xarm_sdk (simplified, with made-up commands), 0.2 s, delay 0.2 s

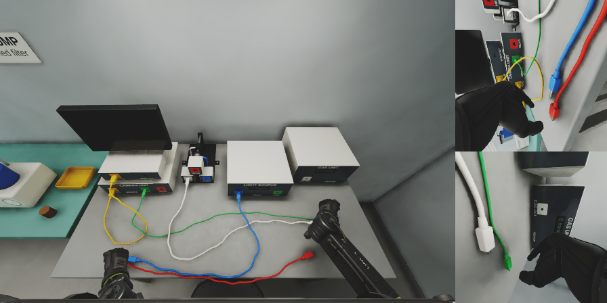R 388 -420 905, 0 -77 -64, 100 0 0, 13, tips 13 22 105, 13 57 106, 6 37 62, -8 34 55, -18 32 50. L 223 388 904, 3 76 -65, -100 5 0, 17, tips 13 -19 104, 13 -60 105, 5 -36 62, -8 -34 56, -18 -33 50. Base. Head 0 50. Camera 127 0 1590, 65 0 -76, 0 -100 0
right.set_servo_cartesian([387.6, -419.8, 905.1, -179.6, 50.2, 90.4])
right.set_gripper_position(133)
right.move_thumb(12.9, 21.6, 104.7)
right.move_index(13.0, 56.9, 105.8)
right.move_middle(5.6, 36.8, 61.9)
right.move_ring(-8.3, 33.6, 55.2)
right.move_little(-18.0, 32.4, 49.7)
left.set_servo_cartesian([223.5, 387.8, 904.0, 179.9, 49.7, -92.7])
left.set_gripper_position(174)
left.move_thumb(12.6, -19.0, 104.4)
left.move_index(13.2, -59.8, 105.1)
left.move_middle(5.1, -36.3, 62.3)
left.move_ring(-8.3, -34.0, 55.5)
left.move_little(-17.6, -33.3, 50.1)
base.move(0.0, 0.0, 0.0)
head.move(0.0, 49.8)

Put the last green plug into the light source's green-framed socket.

right.set_servo_cartesian([388.3, -427.5, 889.7, -179.6, 50.2, 89.9])
right.move_thumb(13.3, 21.6, 104.8)
right.move_index(13.0, 56.7, 105.8)
right.move_middle(5.6, 36.2, 61.8)
right.move_ring(-8.3, 33.3, 54.7)
right.move_little(-17.5, 32.6, 49.4)
left.set_servo_cartesian([223.6, 387.8, 904.0, 179.9, 49.7, -92.7])
left.set_gripper_position(175)
left.move_thumb(12.7, -19.1, 104.5)
left.move_index(13.1, -59.8, 105.1)
left.move_middle(4.8, -36.6, 62.1)
left.move_ring(-8.4, -34.1, 55.0)
left.move_little(-17.3, -33.3, 50.1)
base.move(0.0, 0.2, 0.0)
